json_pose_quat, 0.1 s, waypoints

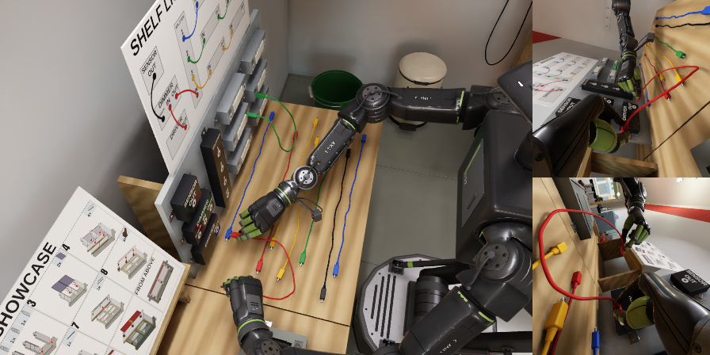R 625 171 74, 71 34 -61, 1 87 50, 0, tips 12 37 124, 17 59 126, 7 45 62, -10 43 56, -22 42 51. L 584 343 131, 68 -28 -68, -1 92 -39, 1, tips 16 -36 124, 16 -58 125, 7 -45 62, -10 -43 56, -22 -42 51. Base. Camera 363 670 1066, 20 -56 -80, -96 -28 -5
{"right": {"position": [0.625, 0.171, 0.074], "rotation": [0.372, 0.106, 0.892, 0.234], "gripper": 0.000, "thumb": [0.012, 0.037, 0.124], "index": [0.017, 0.059, 0.126], "middle": [0.007, 0.045, 0.062], "ring": [-0.010, 0.043, 0.056], "little": [-0.022, 0.042, 0.051]}, "left": {"position": [0.584, 0.343, 0.131], "rotation": [0.354, -0.078, 0.914, -0.181], "gripper": 0.001, "thumb": [0.016, -0.036, 0.124], "index": [0.016, -0.058, 0.125], "middle": [0.007, -0.045, 0.062], "ring": [-0.010, -0.043, 0.056], "little": [-0.022, -0.042, 0.051]}, "base": [0.000, 0.000, 0.000]}

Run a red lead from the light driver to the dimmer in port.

{"right": {"position": [0.627, 0.168, 0.075], "rotation": [0.371, 0.109, 0.891, 0.237], "thumb": [0.017, 0.052, 0.119], "index": [0.018, 0.043, 0.120], "middle": [0.007, 0.045, 0.063], "ring": [-0.011, 0.043, 0.056], "little": [-0.021, 0.042, 0.051]}, "left": {"rotation": [0.356, -0.080, 0.914, -0.179], "gripper": 0.000, "thumb": [0.016, -0.051, 0.119], "index": [0.018, -0.043, 0.119], "little": [-0.021, -0.041, 0.051]}, "base": [0.000, 0.001, 0.000]}
